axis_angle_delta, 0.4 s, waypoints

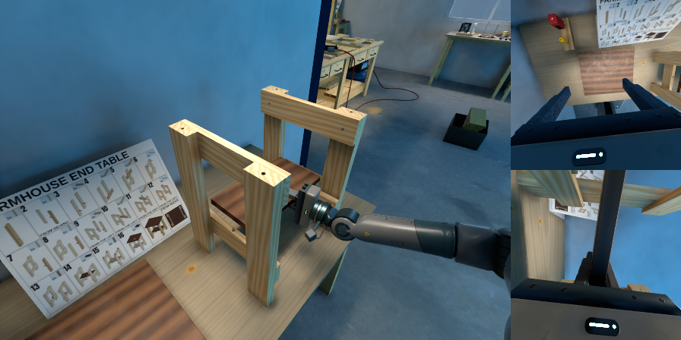R 688 -238 223, 79 61 1, 2 -5 100, 19. L 470 399 544, 0 0 -100, 51 -86 0, 128. Base. Head -18 37. Camera 138 -27 744, 75 -24 -61, -31 -95 0

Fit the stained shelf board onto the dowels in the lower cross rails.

right position: -0.2 0.4 -2.2; rotation: -0.84 -0.54 0.01 3.4; gripper: 0.0
left position: 0.0 0.0 0.0
base: 0.0 0.0 0.0
head: 0.1 0.1
